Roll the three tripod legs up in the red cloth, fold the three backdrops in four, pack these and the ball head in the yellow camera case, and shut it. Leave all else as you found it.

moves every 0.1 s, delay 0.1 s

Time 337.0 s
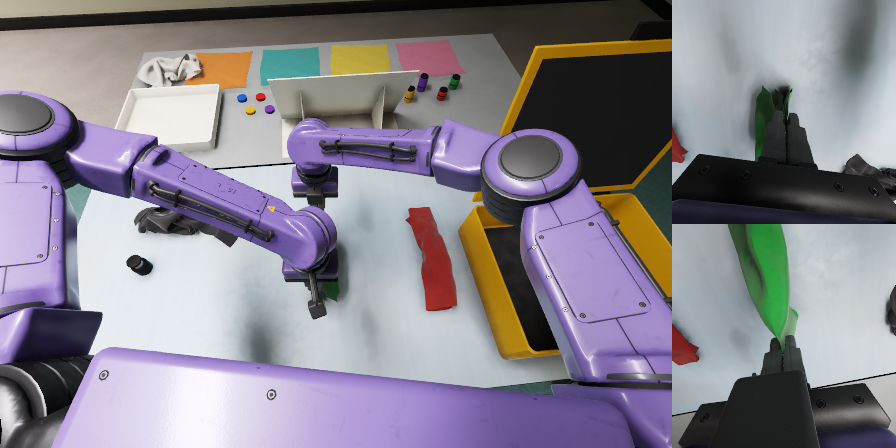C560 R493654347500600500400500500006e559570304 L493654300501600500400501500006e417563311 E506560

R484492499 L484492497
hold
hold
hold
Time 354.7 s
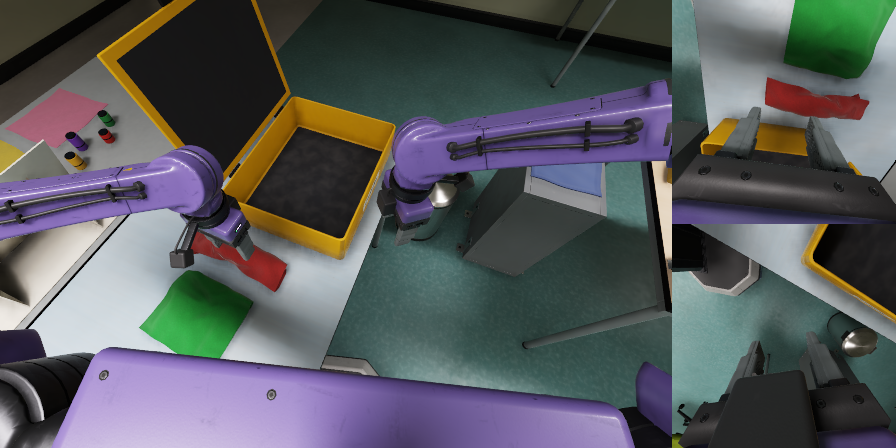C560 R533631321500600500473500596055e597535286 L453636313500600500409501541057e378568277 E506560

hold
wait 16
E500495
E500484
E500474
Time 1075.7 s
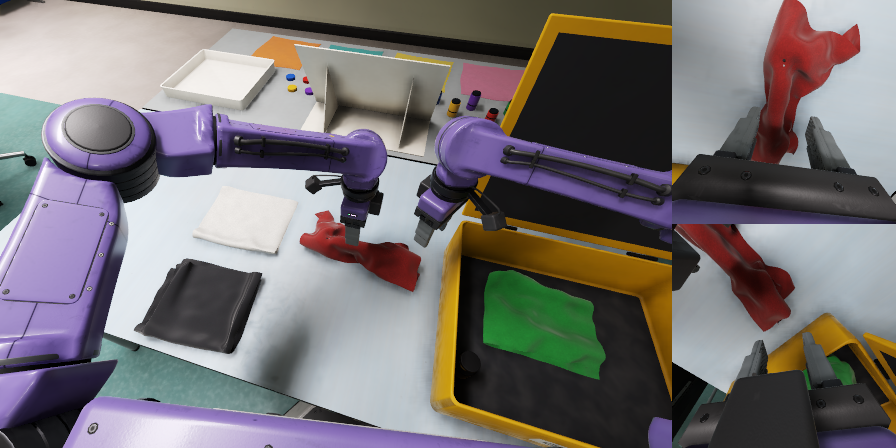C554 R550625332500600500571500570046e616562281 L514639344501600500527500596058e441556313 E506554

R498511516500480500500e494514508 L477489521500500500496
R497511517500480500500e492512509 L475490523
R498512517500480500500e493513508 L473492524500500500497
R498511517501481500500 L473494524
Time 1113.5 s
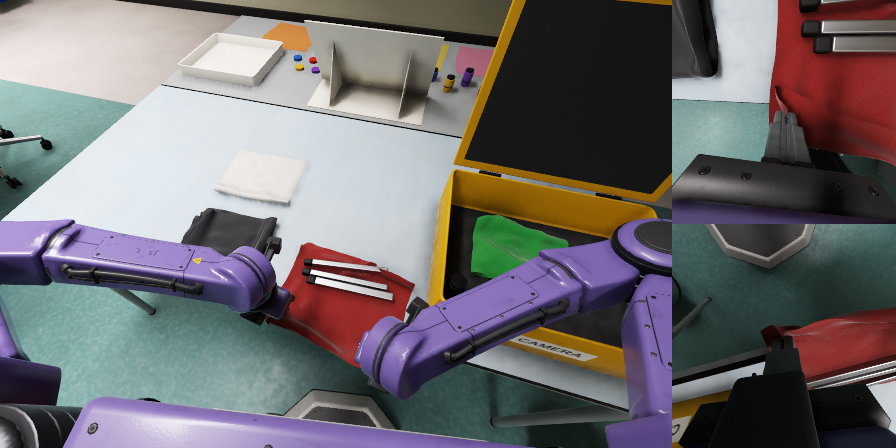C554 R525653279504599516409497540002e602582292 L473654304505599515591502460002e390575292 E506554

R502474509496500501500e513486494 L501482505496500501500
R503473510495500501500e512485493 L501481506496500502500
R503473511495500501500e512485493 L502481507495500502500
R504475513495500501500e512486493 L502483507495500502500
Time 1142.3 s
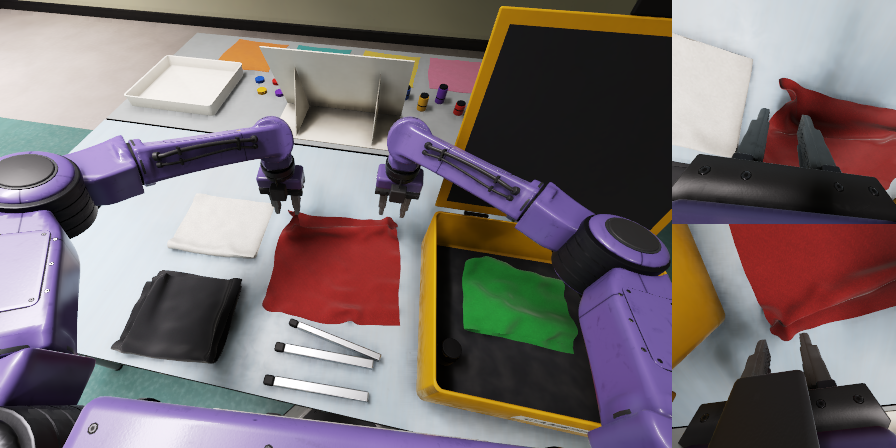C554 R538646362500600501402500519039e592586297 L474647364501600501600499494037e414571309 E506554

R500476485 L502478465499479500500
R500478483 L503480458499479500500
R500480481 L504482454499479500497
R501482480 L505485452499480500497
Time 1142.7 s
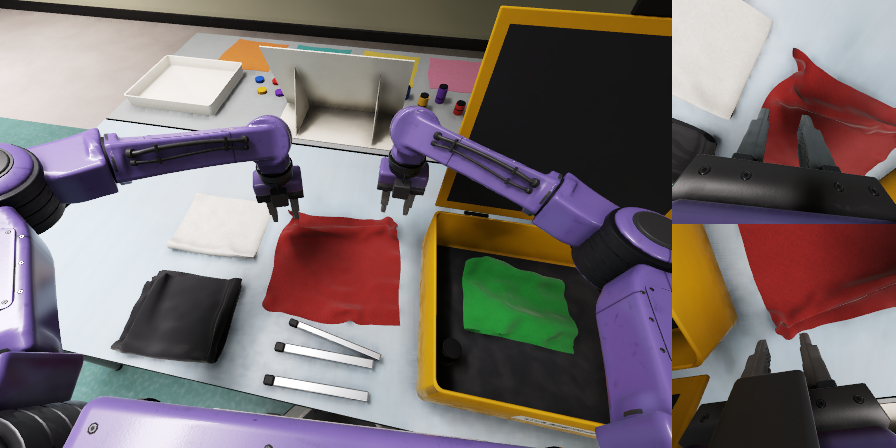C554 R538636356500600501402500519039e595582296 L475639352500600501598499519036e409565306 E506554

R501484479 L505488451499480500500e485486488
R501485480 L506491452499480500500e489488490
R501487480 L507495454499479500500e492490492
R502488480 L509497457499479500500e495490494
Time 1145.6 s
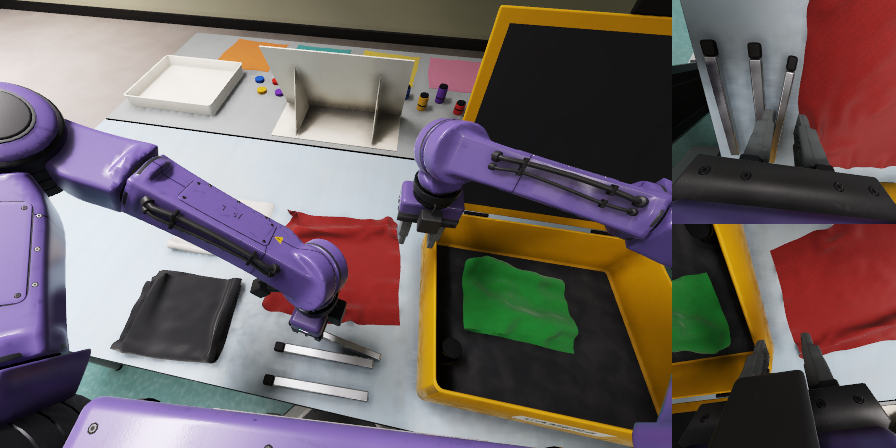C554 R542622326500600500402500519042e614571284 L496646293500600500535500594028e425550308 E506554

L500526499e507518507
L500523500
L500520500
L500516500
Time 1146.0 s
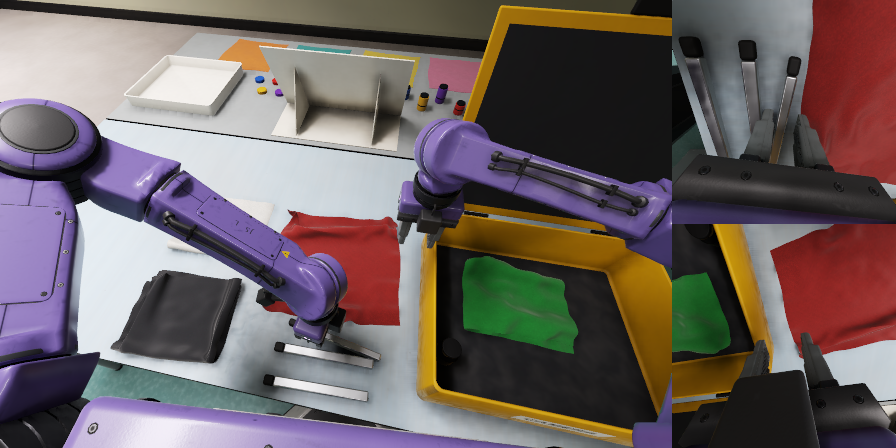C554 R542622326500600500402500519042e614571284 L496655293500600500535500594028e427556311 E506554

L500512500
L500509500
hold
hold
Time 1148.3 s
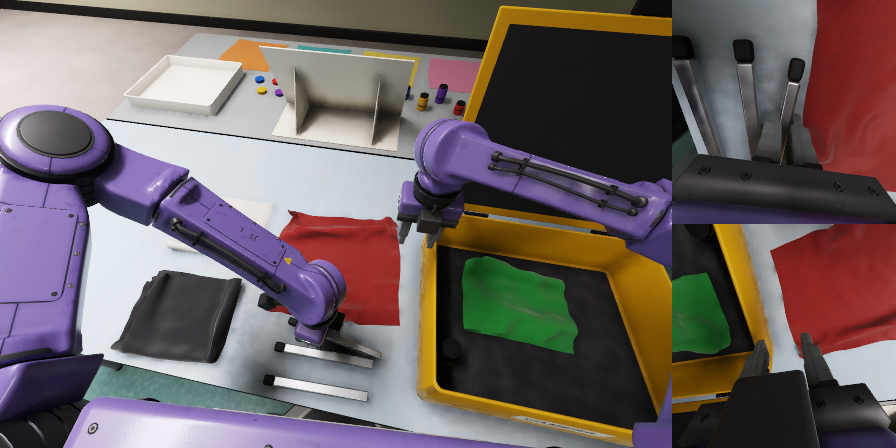C554 R542622326500600500402500519042e614571284 L496658293500600500535500593013e428558312 E506554

L499492499
L499493498500499500500
L498494496
L498495494500498500500e497499499
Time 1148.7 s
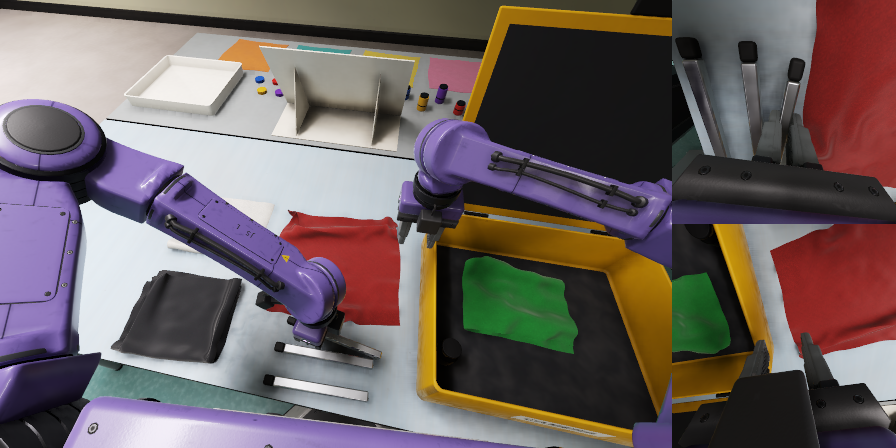C554 R542622326500600500402500519042e614571284 L496656292500600500535500594013e428556311 E506554

L497496494500498500500
L497496494500498500500
L497497494500498500500
L497497493500498500500
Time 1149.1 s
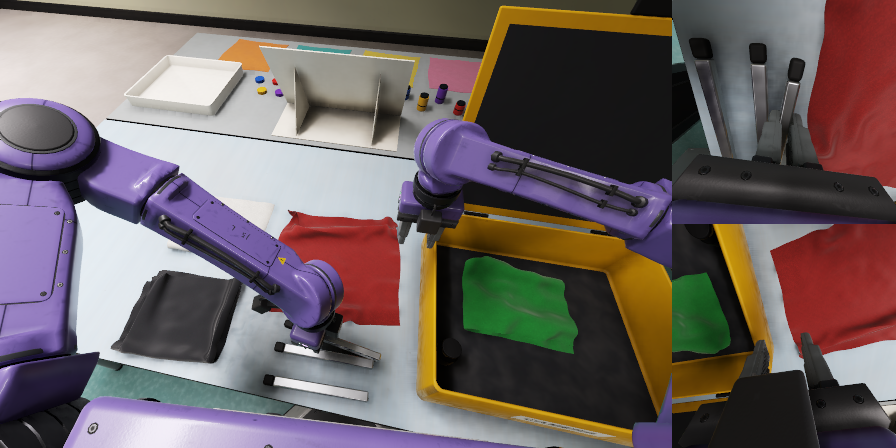C554 R542622326500600500402500519042e614571284 L495655290500600500533500594013e427555311 E506554

L497498493500498500500
L497499493500498500500
L497499493
L497499493500498500500
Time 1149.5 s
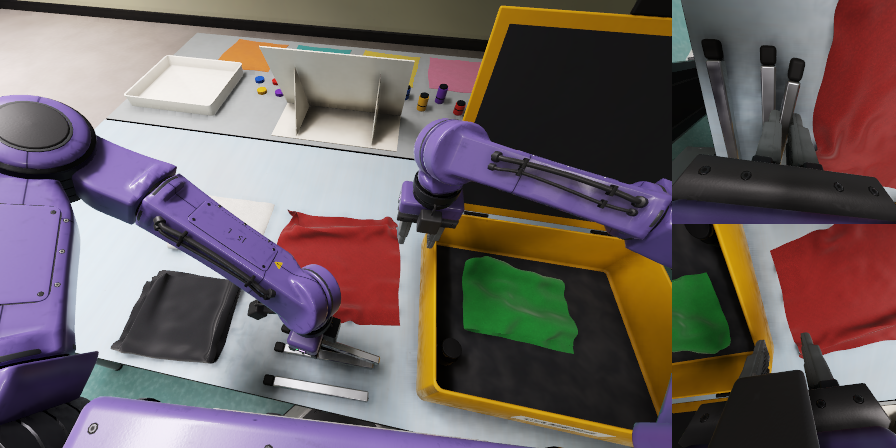C554 R542622326500600500402500519042e614571284 L494654288500600500531500595013e426554310 E506554

L497499493
L497499493500498500500
L497499493
L497499493500498500500
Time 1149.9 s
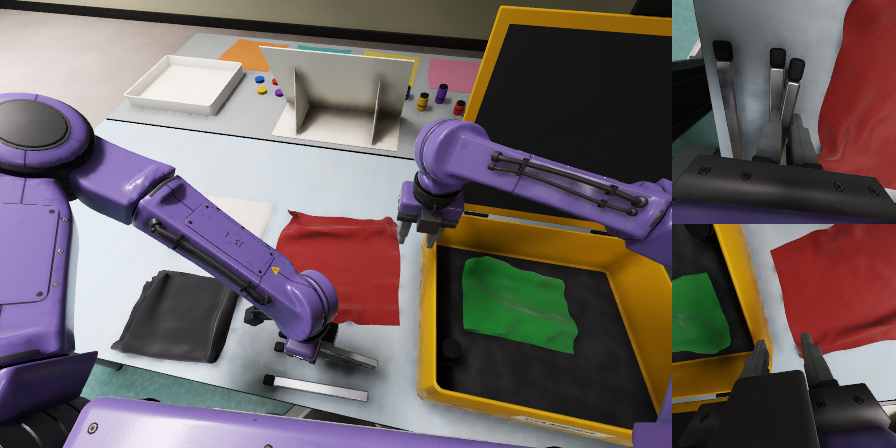C554 R542622326500600500402500519042e614571284 L493654286500600500529500596013e427553310 E506554

L496500493500498500500
L496500493500498500500
L496500493500498500500
L497500493
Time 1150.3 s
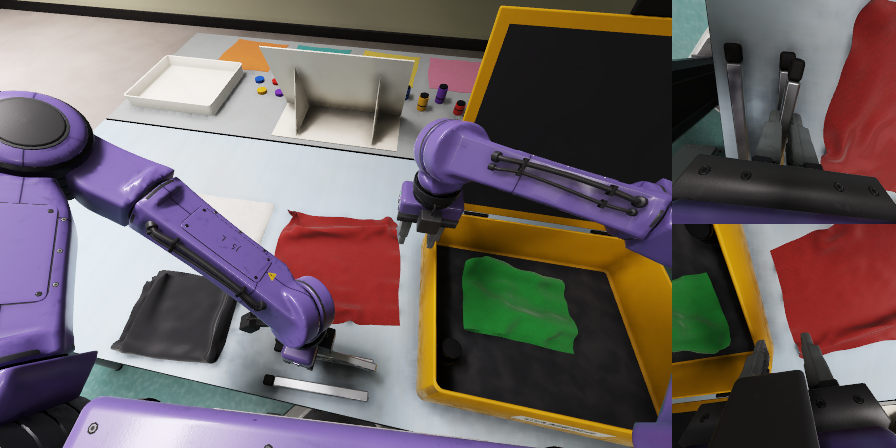C554 R542622326500600500402500519042e614571284 L492654283500600500527500596013e427553310 E506554

L497500493500498500500
L497500493
L497501493500498500500e499503501
L497501493500498500500
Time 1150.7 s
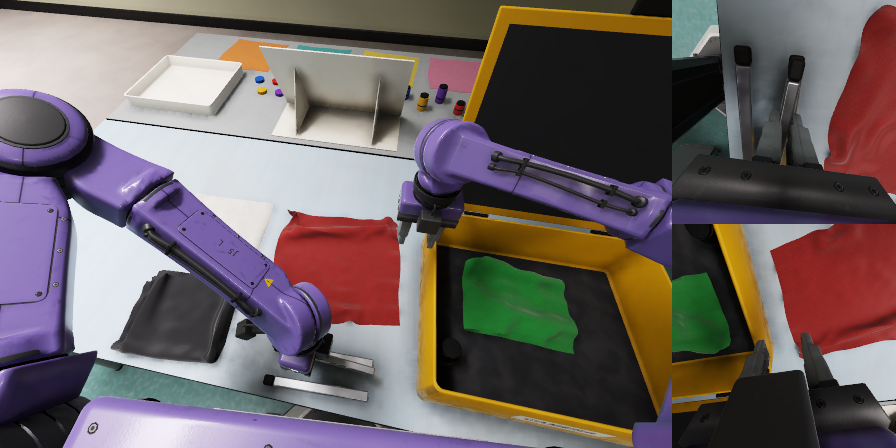C554 R542622326500600500402500519042e614571284 L491654281500600500525500597013e427552310 E506554

L497502493500498500500
L497501493500498500500
L497502493499498500500
L497502493499498500500
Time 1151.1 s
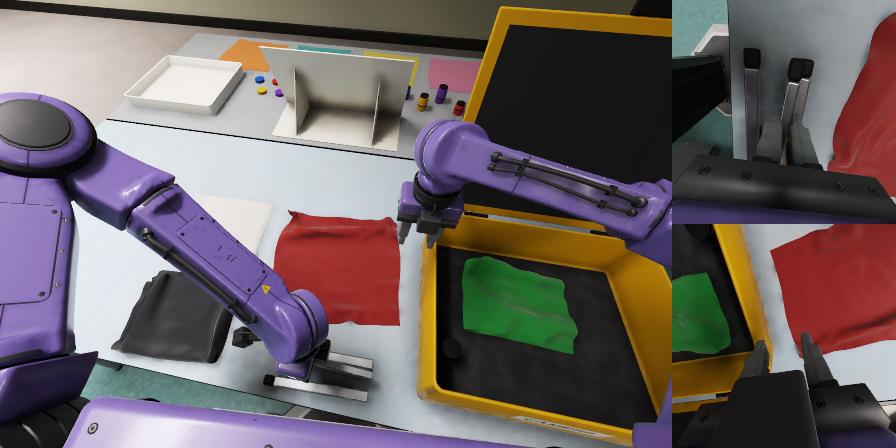C554 R542622326500600500402500519042e614571284 L490655279500600500523500597013e427554310 E506554

L497502494500498500500
L498504495500498500500
L498505496
L499507497
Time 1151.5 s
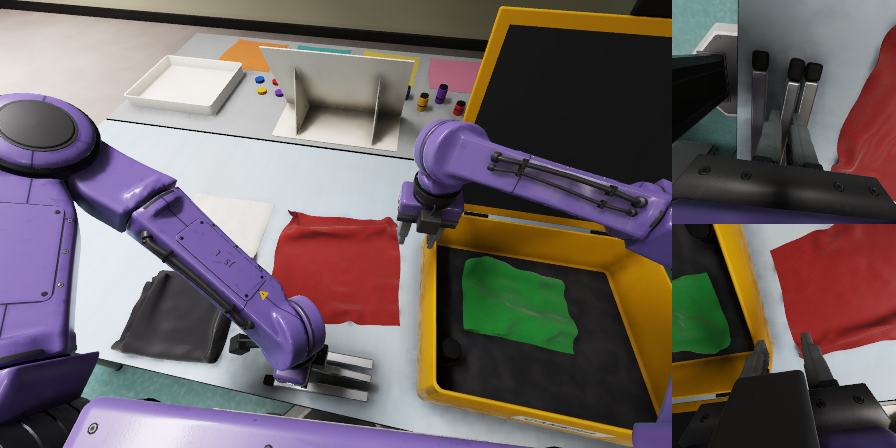C554 R542622326500600500402500519042e614571284 L489656277500600500521500598013e427554310 E506554

L499507499
L500507499
L500507500
L500507500
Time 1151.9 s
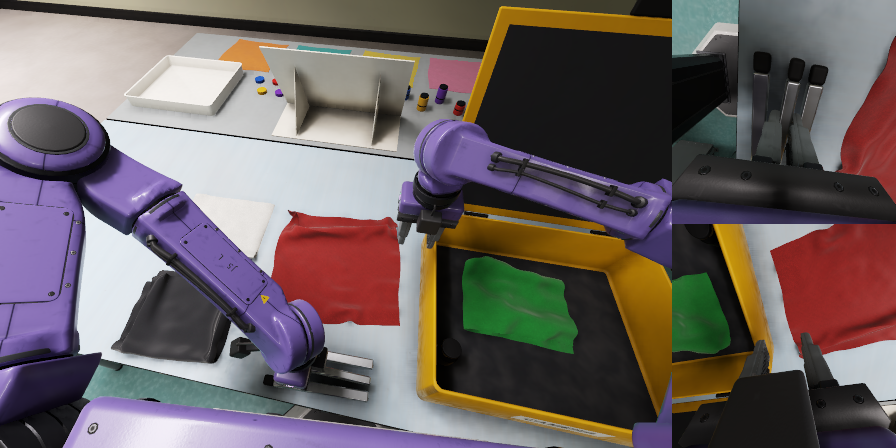C554 R542622326500600500402500519042e614571284 L489658277500600500520500598013e428555311 E506554

L500507500
L500506499
L500504500
L500502500
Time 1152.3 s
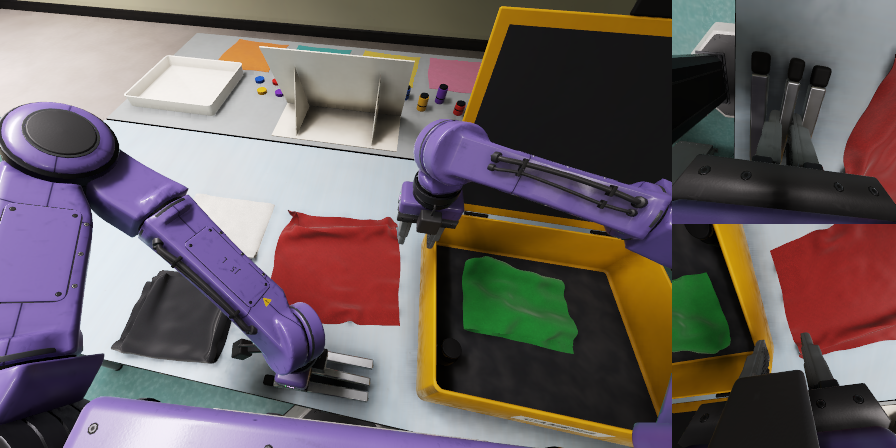C554 R542622326500600500402500519042e614571284 L489660277500600500520500598013e429557312 E506554

hold
hold
L500500500500499500510
L500500500500500500505
hold
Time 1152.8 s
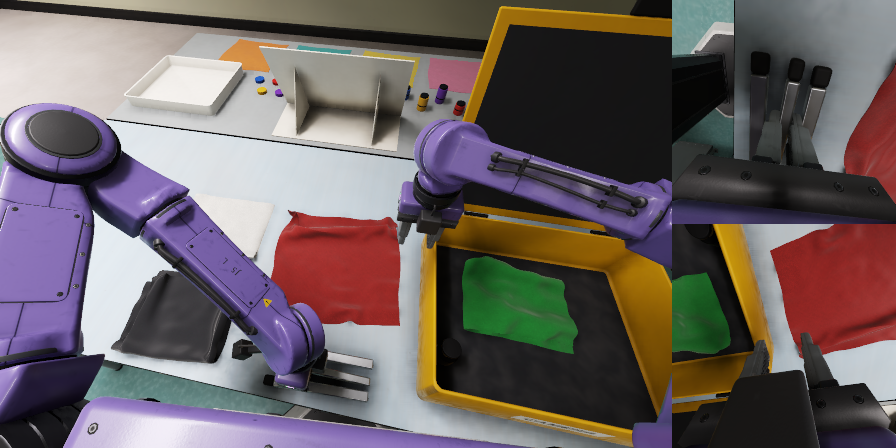C554 R542622326500600500402500519042e614571284 L489661277500600500520500598021e430557312 E506554

hold
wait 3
L500497500
L500494500500499500500
L500489500e495494497
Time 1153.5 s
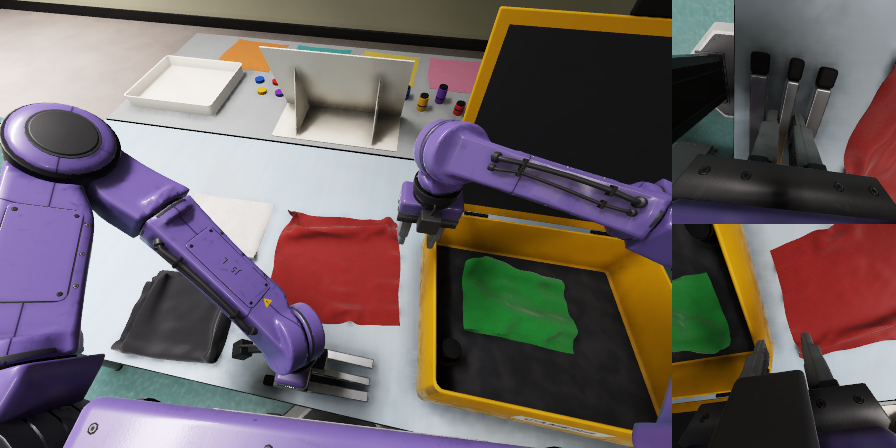C554 R542622326500600500402500519042e614571284 L489660277500600500520500598018e430557312 E506554

L501486500500499500514e495492496
L503486499e497492497
L505488499500500500536
L509492499
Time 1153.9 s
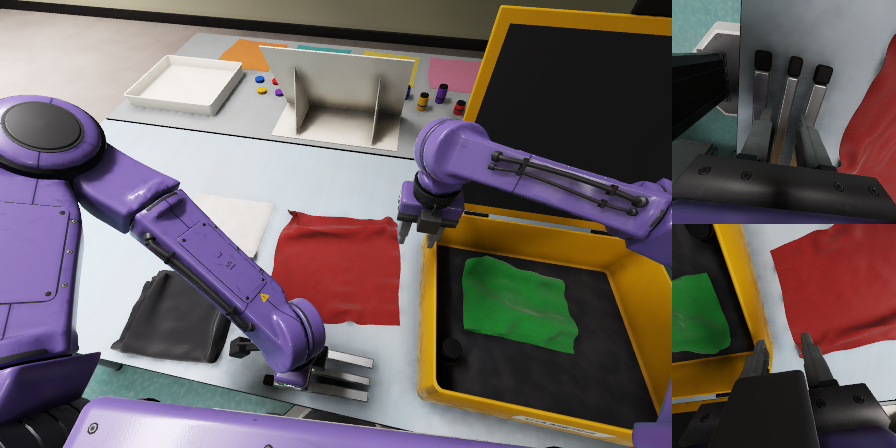C554 R542622326500600500402500519042e614571284 L489656277500600500519500598047e428554311 E506554

L512495498500500500521
L514498498
L514501497500500500515
L511504497
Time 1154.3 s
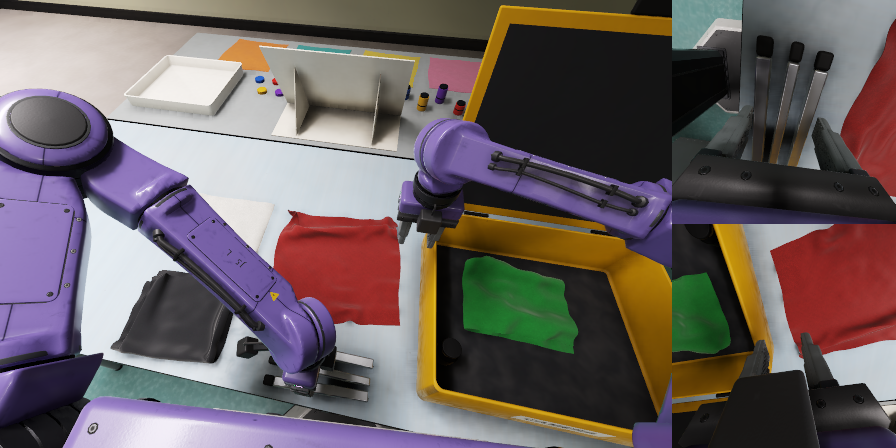C554 R542622326500600500402500519042e614571284 L493654276500600500519500598089e431553311 E506554

L508507498
L504509499
L502511499
L500512500e503512503
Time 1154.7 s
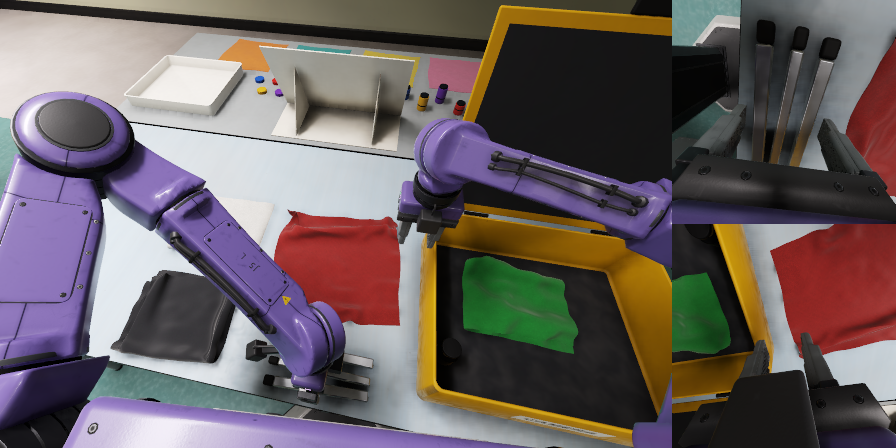C554 R542622326500600500402500519042e614571284 L495656276500600500519500598090e436554312 E506554

L500513500
L500511500
L500508500
hold
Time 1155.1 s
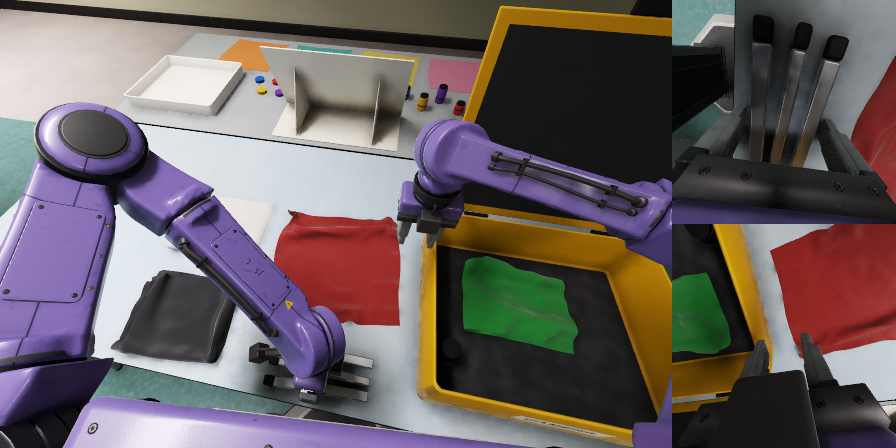C554 R542622326500600500402500519042e614571284 L496661276500600500519500598090e437558313 E506554

L500502500
hold
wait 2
L500500500500500500490
hold
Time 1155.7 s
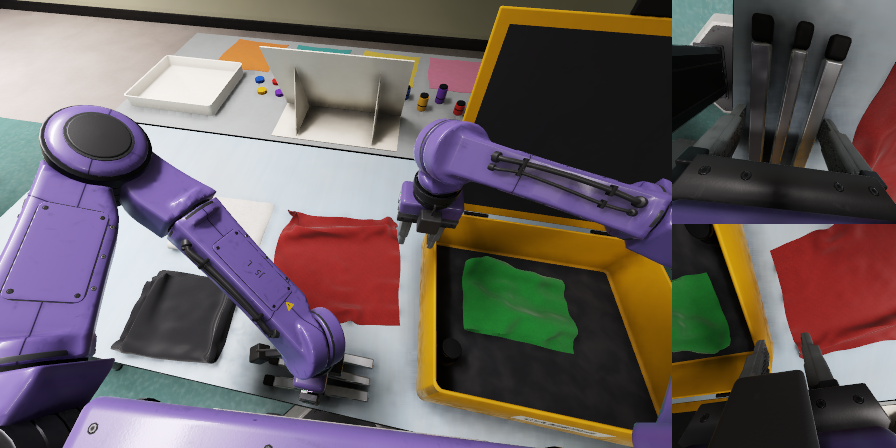C554 R542622326500600500402500519042e614571284 L495661276500600500519500598090e437559313 E506554

hold
hold
L500500500500500500490
hold
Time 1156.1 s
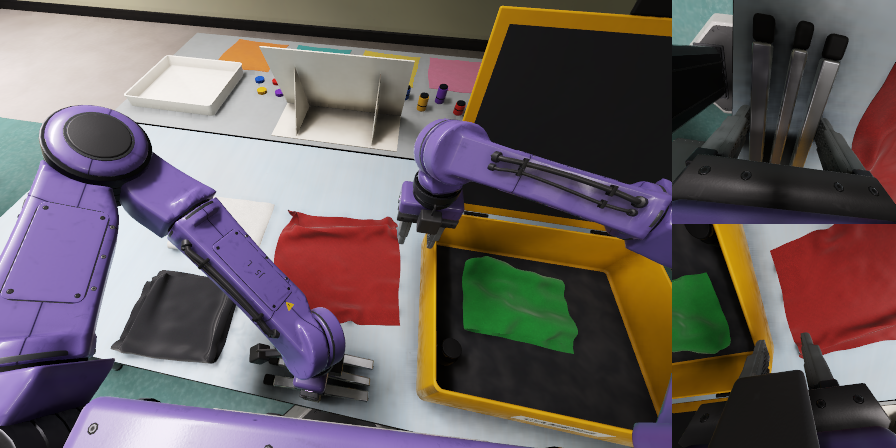C554 R542622326500600500402500519042e614571284 L495661276500600500519500598080e437559313 E506554

L500500500500500500490
hold
L500500500
L500500500500500500490
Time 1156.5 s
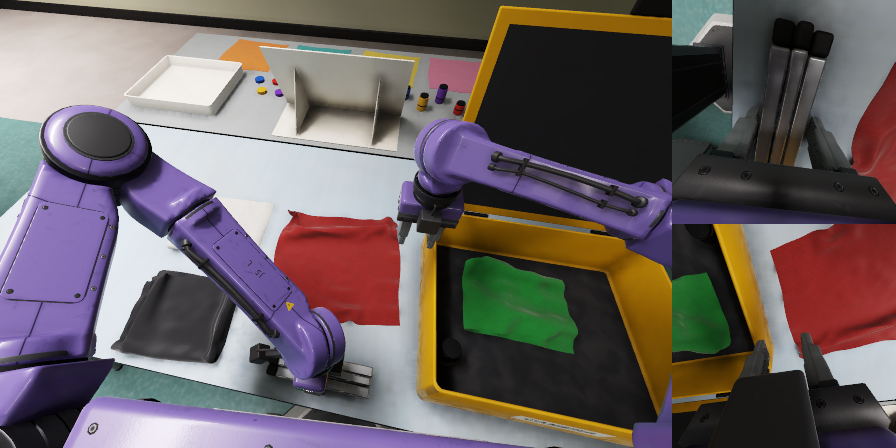C554 R542622326500600500402500519042e614571284 L496661276500600500519500598060e437559313 E506554

hold
hold
hold
L500500500500500500492
hold
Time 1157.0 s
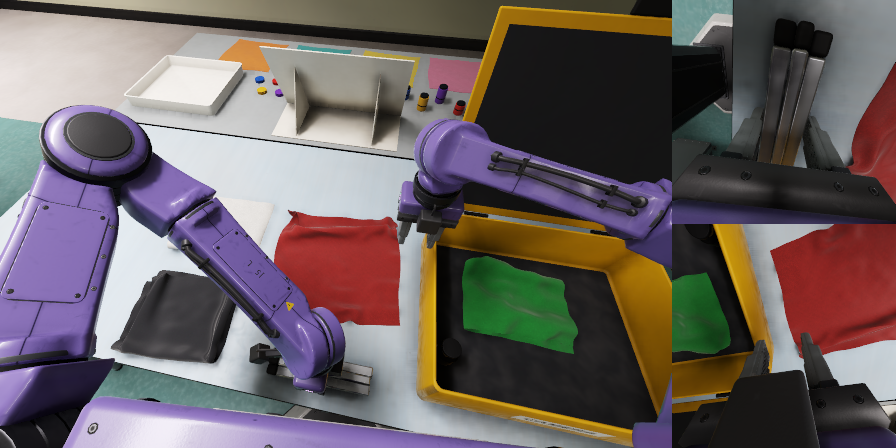C554 R542622326500600500402500519042e614571284 L496661276500600500519500598050e437559313 E506554

hold
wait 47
L500500500500500500481
hold
hold
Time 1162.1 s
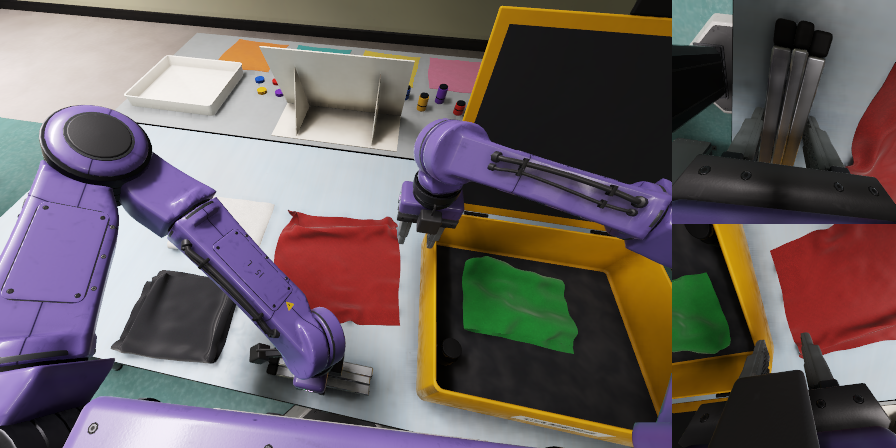C554 R542622326500600500402500519042e614571284 L496661276500600500519500598049e437559313 E506554

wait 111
L500498500
L500497500
L500494500
L500492501
L500490502
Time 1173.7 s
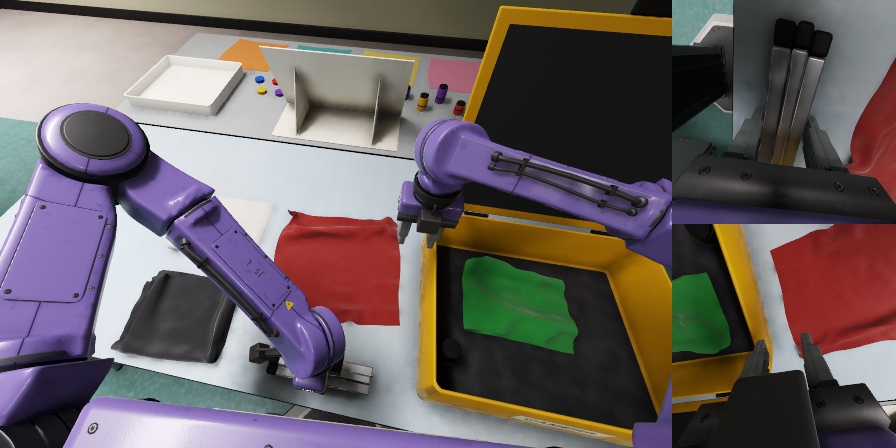C554 R542622326500600500402500519042e614571284 L496660276500600500519500598049e437558313 E506554

L501490504500499500500
L501491509
L502493516500498500500
L503495525e486498498
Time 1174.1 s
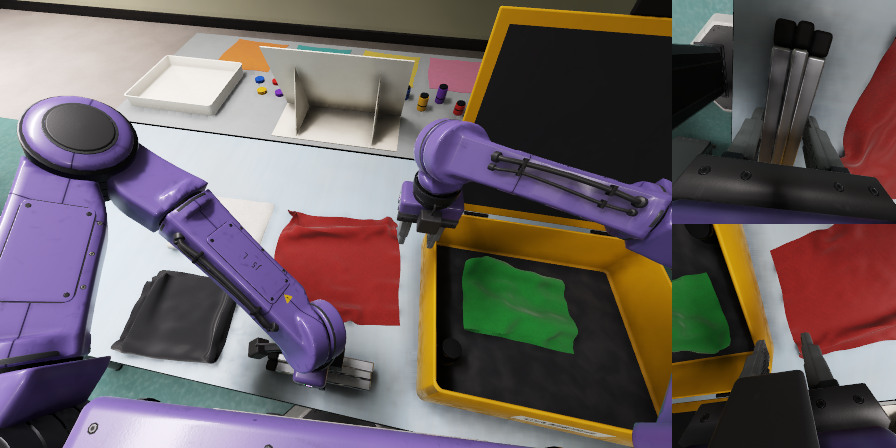C554 R542622326500600500402500519042e614571284 L496657278500600500519500598049e436556312 E506554

L505495532500498500500e486500498
L506496539e486501498
L506496543501498500500e488501498
L506497544e491502498
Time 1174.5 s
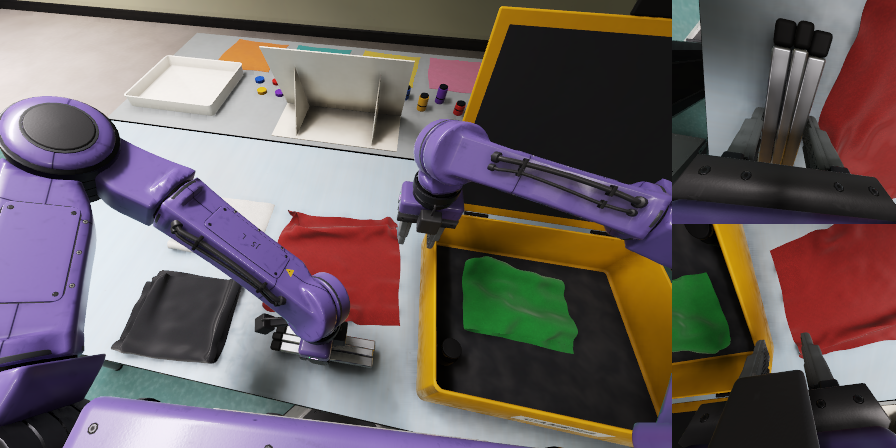C554 R542622326500600500402500519042e614571284 L497656288500600500517500599049e432555312 E506554

L506497543501498500500e492504499
L506499542500498500500
L506500542500498500500
L506501543500498500500
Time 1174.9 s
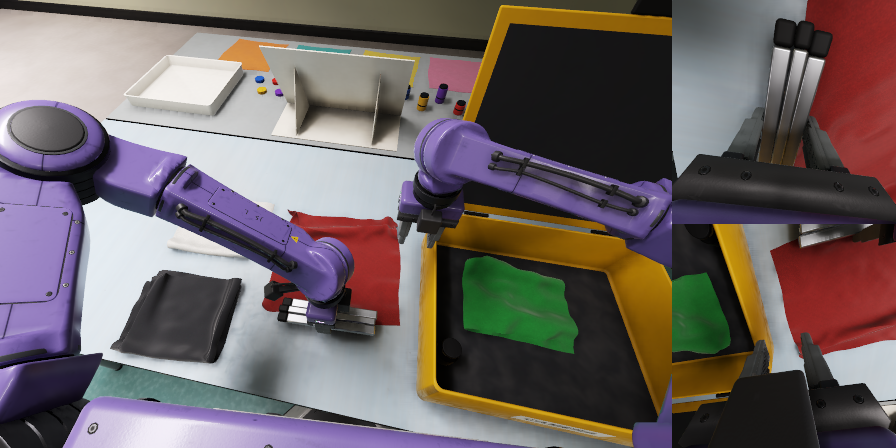C554 R542622326500600500402500519042e614571284 L499655302500600500515500599049e429556311 E506554

L506501544e500508502
L506502542501498500500e501511503
R500500500 L505503539e503511503
L505503531500498500500
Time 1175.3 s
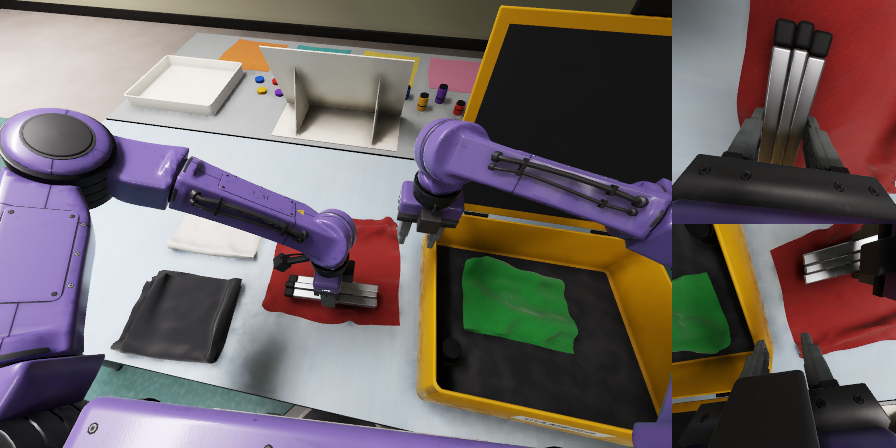C554 R542622326500600500402500519042e614571284 L501656316500600500513500599049e429559312 E506554

L504504524500498500500
L503505516
L501506510
L500507505
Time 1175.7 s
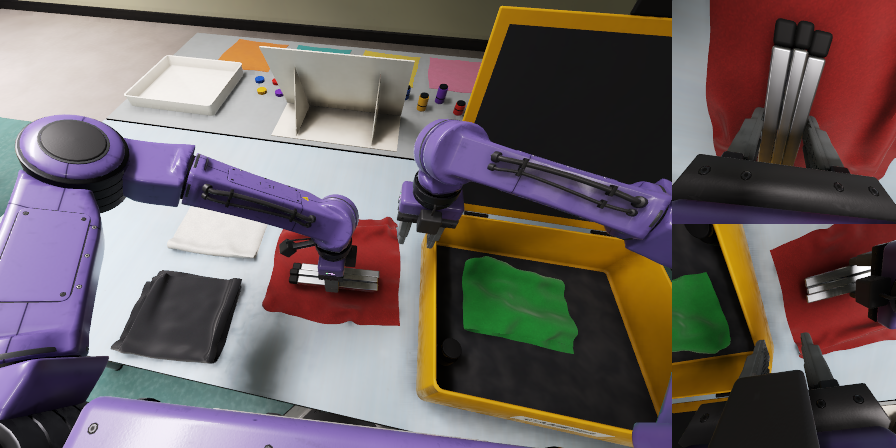C554 R542622326500600500402500519042e614571284 L503658324500600500511500599049e430561313 E506554

L500508503
L500507501
hold
L501502500
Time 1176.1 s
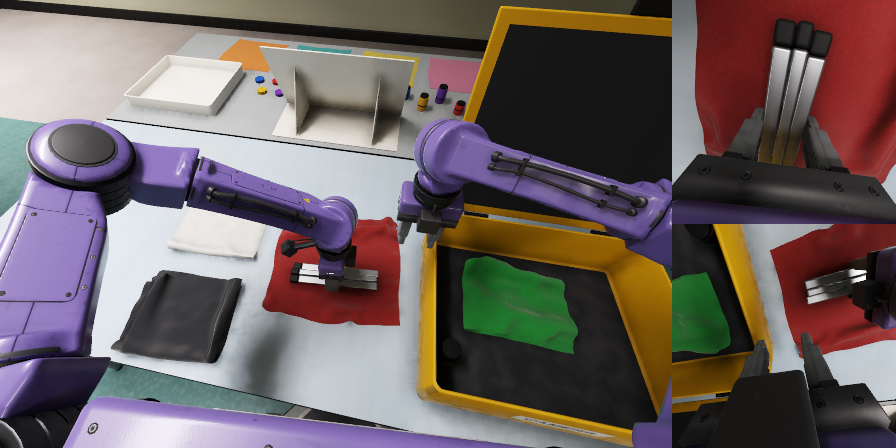C554 R542622326500600500402500519042e614571284 L503660325500600500511500599049e431563313 E506554

hold
hold
L500499500
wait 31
L500500500
hold
L500501500
L500500500500500499500
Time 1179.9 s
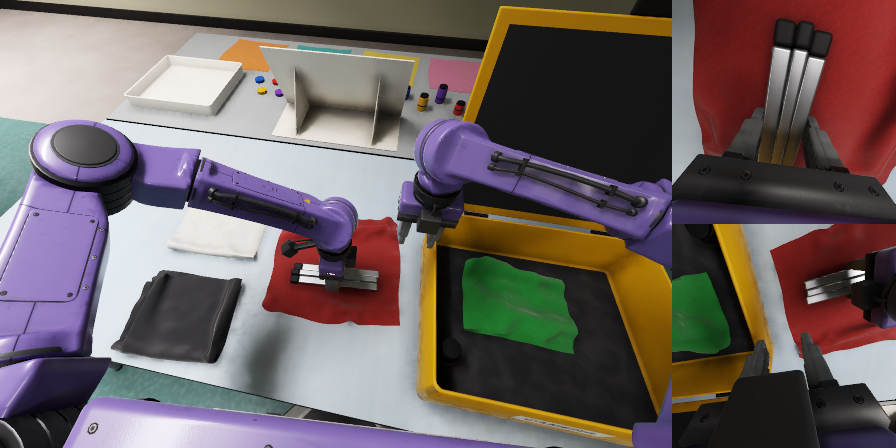C554 R542622326500600500402500519042e614571284 L503661325500600500511500599049e431563313 E506554

hold
hold
hold
hold
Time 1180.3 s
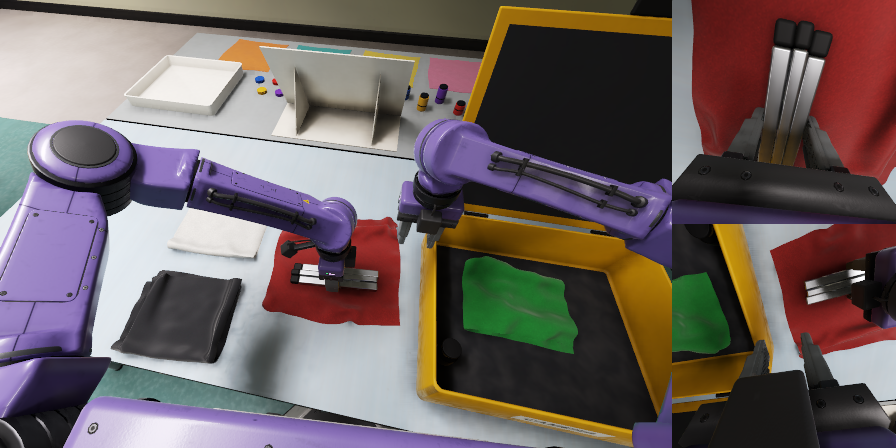C554 R542622326500600500402500519042e614571284 L503661325501600500511500599049e431564313 E506554

L500500499500500500510
L500500499500500500508
hold
hold
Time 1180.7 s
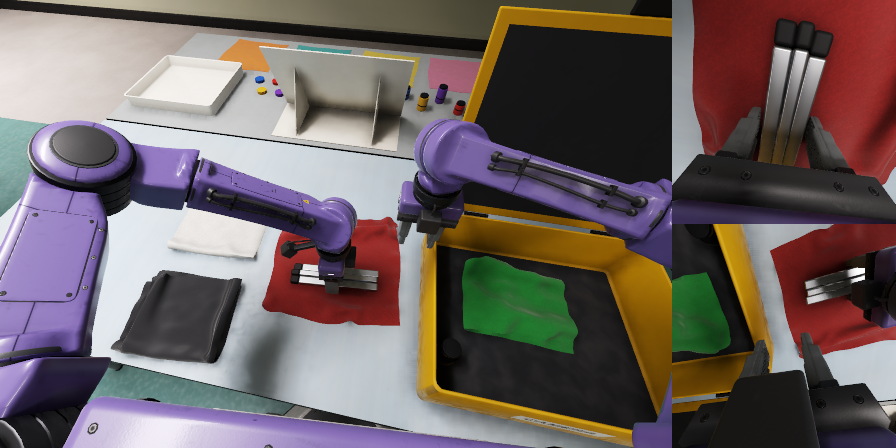C554 R542622326500600500402500519042e614571284 L503661325501600500511500599057e431564313 E506554

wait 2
R499501498 L500496500
R498503496 L500491501
R495507491500499500500e500507500 L500482501e497492498
R493510487 L499475501500502501500e495489497
R491511484500498500500 L498473500500506501500
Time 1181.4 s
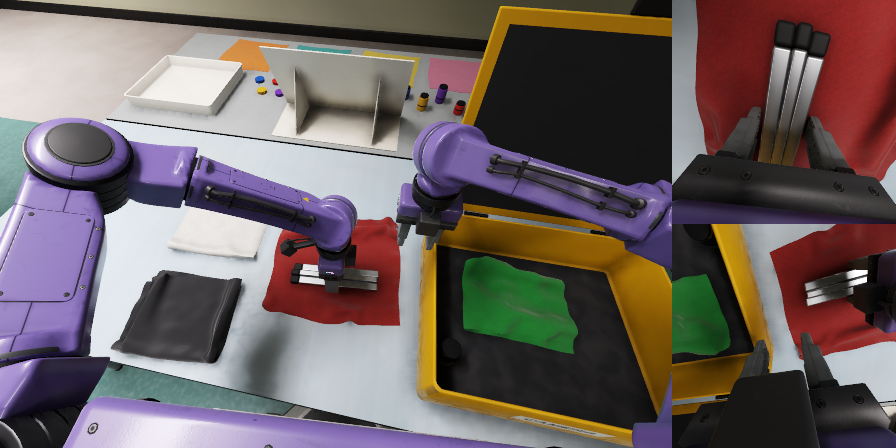C554 R541623325500600500402500519042e614572284 L503659325501600500511500599057e430562313 E506554

R491511484 L496476499500512501497
R491511484499498500500 L494479497500517500500
R491510485 L490483496500521500500
R492509486 L487484494500522500500
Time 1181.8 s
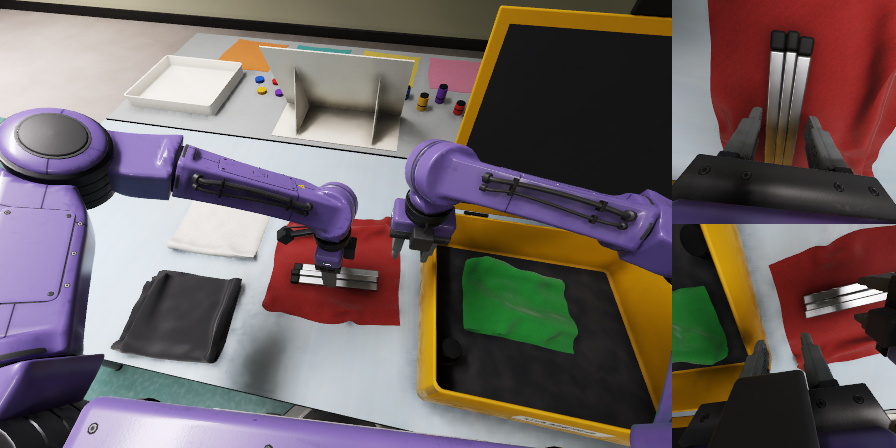C554 R539627320500600500401500517042e614574284 L502651325500600500521500598054e428558312 E506554

R492508487500499500500 L483486492500523500500e479497493
R493507488 L481487490500523500500e476500492
R493507488 L479489490500524501497e473500491
R493507489500499500500 L478490489500524501500e475502491
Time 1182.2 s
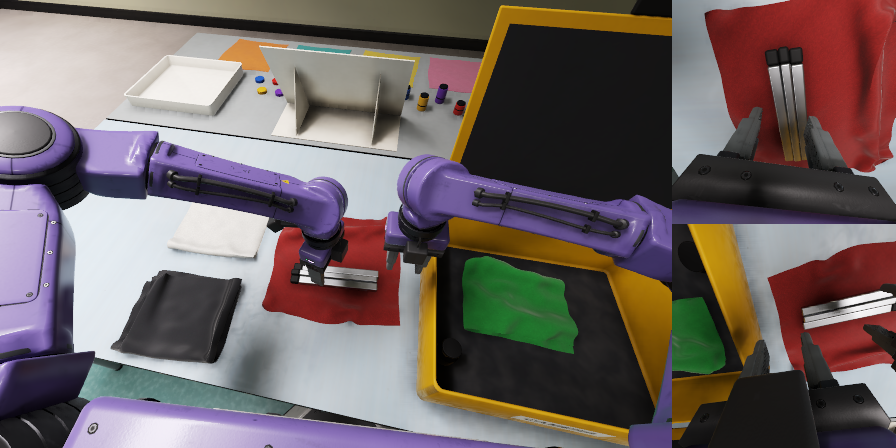C554 R536629316500600500401500516042e614575285 L497646322500600500545499589054e421557309 E506554

R494507489 L477492489500524501500
R494507489500499501500 L477493488500523500500
R495508489500499501500 L478495488500523500497
R495509489 L480497489499523500500
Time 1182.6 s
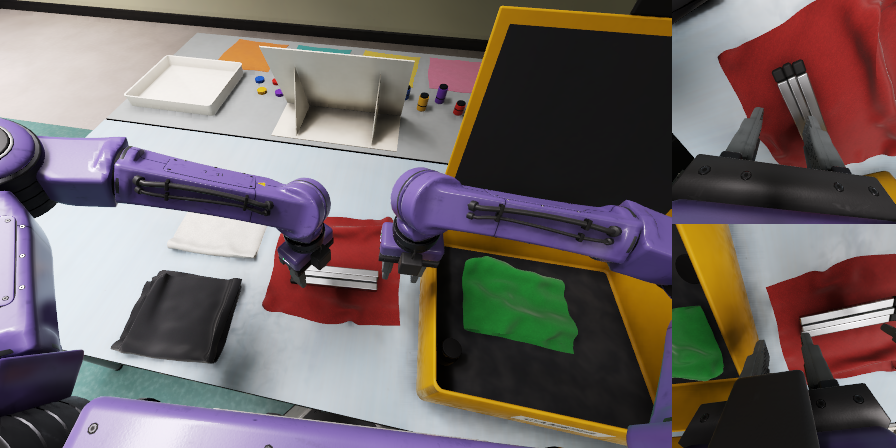C554 R534632312500600500401500515042e613576285 L490643319500600501568499574051e412558306 E506554

R495510488500499500500 L482499489499524501500
R495511488500499500500 L483500490500524501500
R494512488e498509501 L485501490500524501500e482508491
R495513489500498500500e497511501 L485502490500523500500
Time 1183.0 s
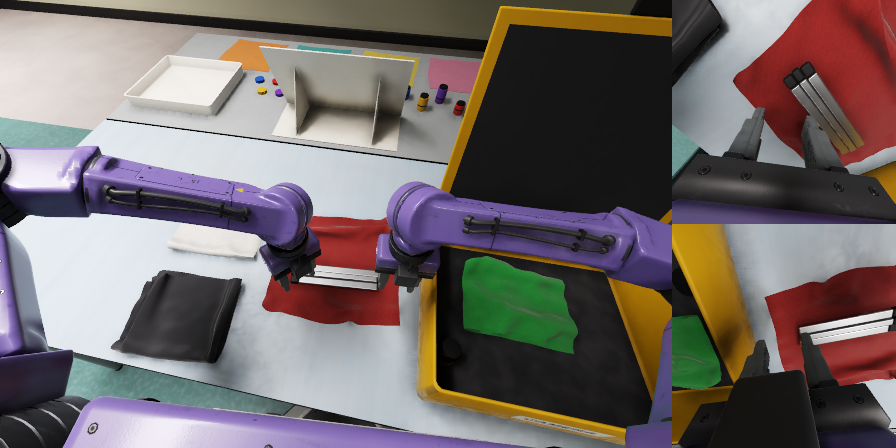C554 R532635308500600500401500514042e613578285 L483642315500600500585500553048e406558303 E506554

R495514489 L486504490499523500497
R495514489 L486506490500523500500
R495515489500499500500 L487507490500524500500
R496516489500499500500 L487508489500524500500
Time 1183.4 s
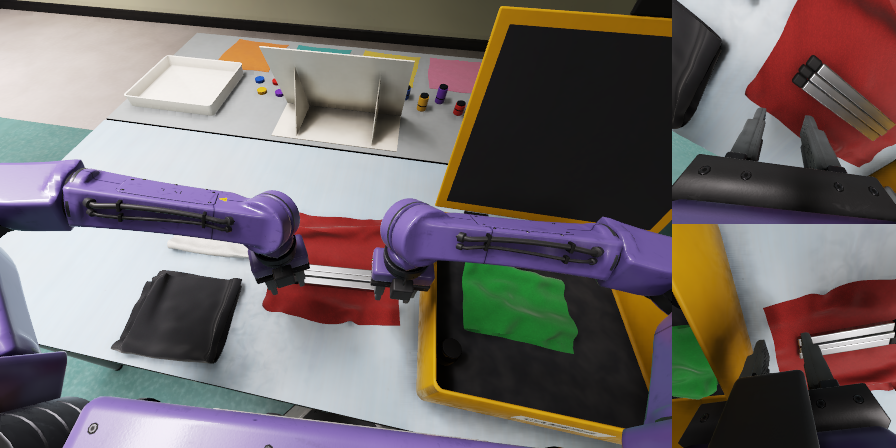C554 R531640305500600500401500512042e612581285 L479643312500600500596500529045e400562300 E506554

R496517489 L487509490500523501500
R496516490500499500500 L488510490500521501500e488511492
R497515491500499500500 L490509492500519500497
R498512493 L493508493500515500500
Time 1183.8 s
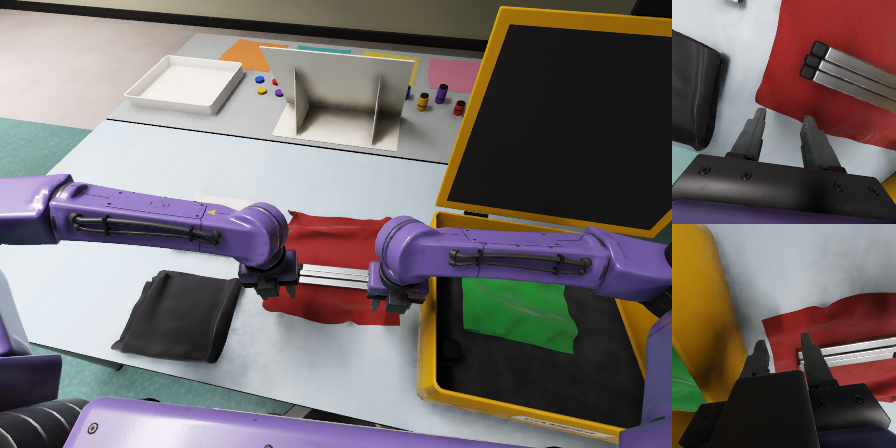C554 R529645301500600500401500511042e611583286 L475646309500600501600500503045e396564297 E506554

R499508496 L495505496500510500500
R499504498
hold
L500501500500501500500
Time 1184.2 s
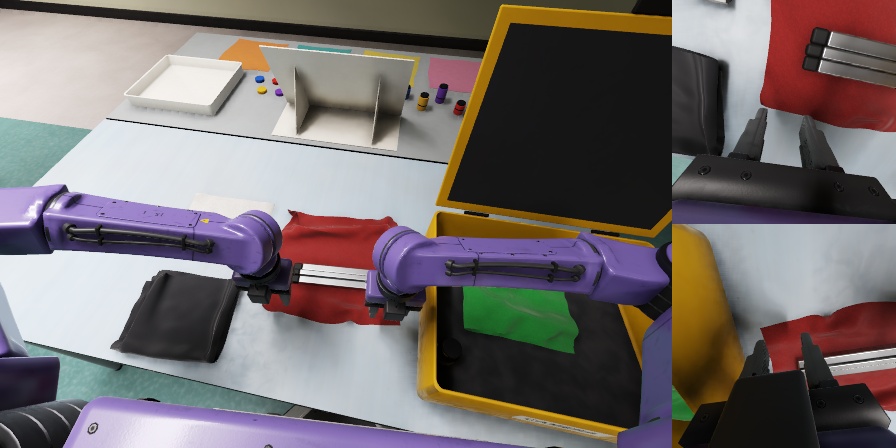C554 R529648300500600500401500510042e611585286 L473648307500600500599500489042e394566295 E506554

hold
hold
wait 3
R501502500 L500502499
R501505500500499500500 L499505499500501500500
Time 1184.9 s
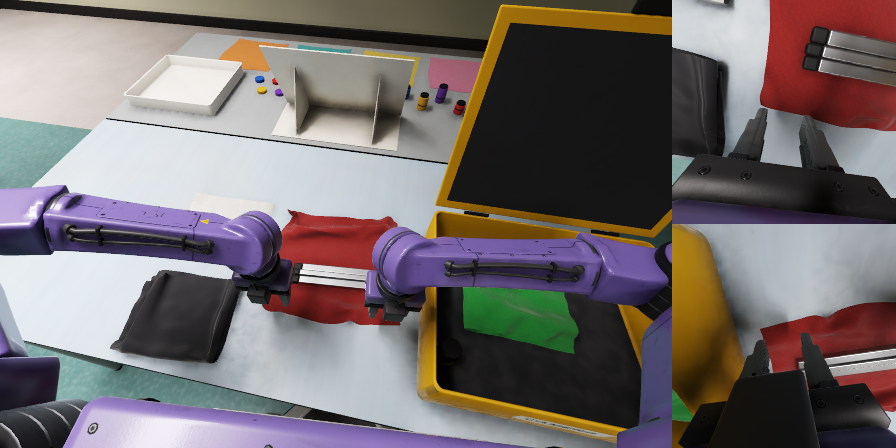C554 R528648300500600500401500510042e611585286 L472648307500600500599500488042e394566295 E506554

R501511499e501510497 L499511499
R501516499500498500500 L498515499500502500500
R501520499500497500500 L498519498499503500500
R502521500 L498520498500504500500
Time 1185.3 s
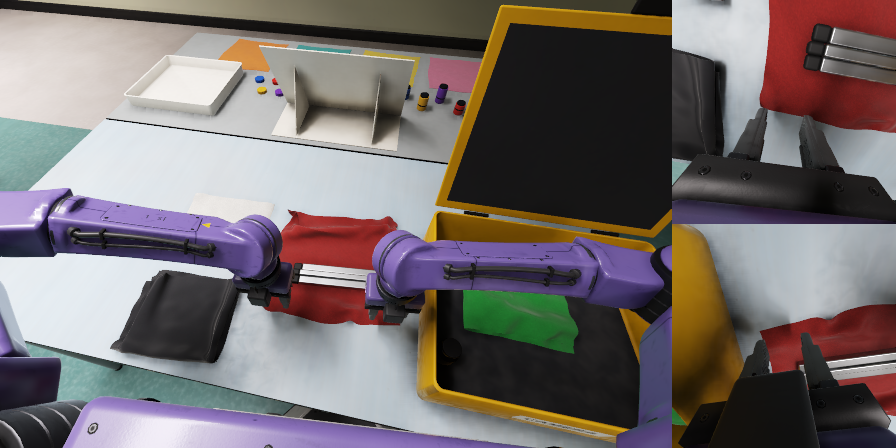C554 R529651299500600500400500509042e611587285 L472651307500600500599500487042e394568296 E506554

R501519500500498500500 L498519499
R501517499 L499517500500502500500
R500513500500499500500 L500514500
R500510500 L500511500
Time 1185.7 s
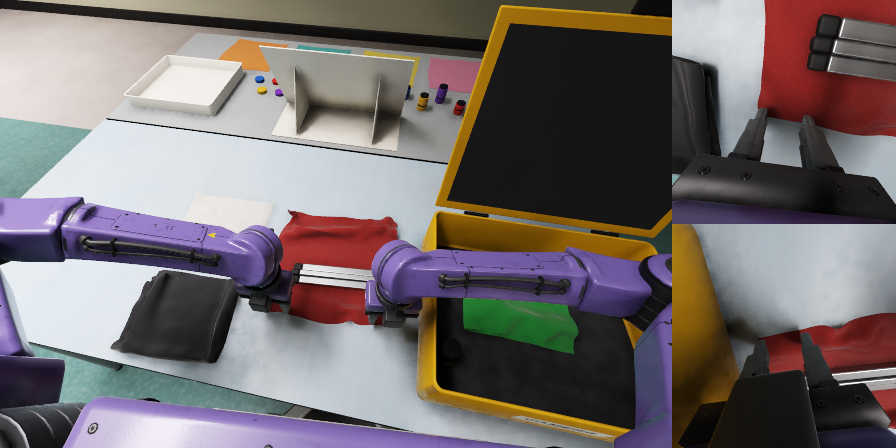C554 R529657299500600500400500507042e611591284 L472657306500600500599500484042e395570296 E506554

R500507500
L500504500
R500502500 Le498504499
hold
